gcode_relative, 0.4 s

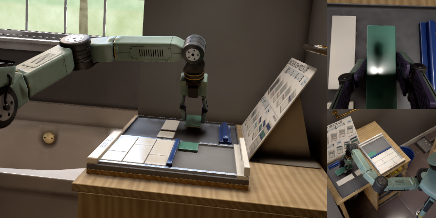R 841 233 61, 19 38 -90, 93 -36 5, 51. Base. Camera 378 -1171 360, 24 95 -19, 97 -23 7

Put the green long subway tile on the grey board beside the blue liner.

G91 G1 X-26.7 Y-85.0 Z19.9 A-0.6 B0.1 C0.0 S43.0
